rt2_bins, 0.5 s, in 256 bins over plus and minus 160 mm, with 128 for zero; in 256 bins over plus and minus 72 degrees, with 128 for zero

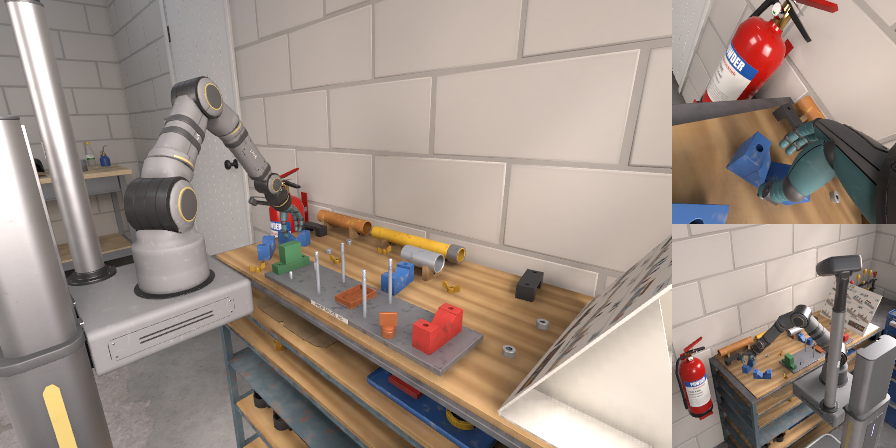R 508 243 55, 5 1 -100, 94 34 5, 52, tips 12 7 105, 18 72 105, 3 71 106. Base. Camera -130 -712 411, 63 72 -28, 75 -66 -4

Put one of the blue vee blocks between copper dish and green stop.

0 128 128 111 128 128 128 91 128 128 128 128 128 128 128 128 128 128 128 128
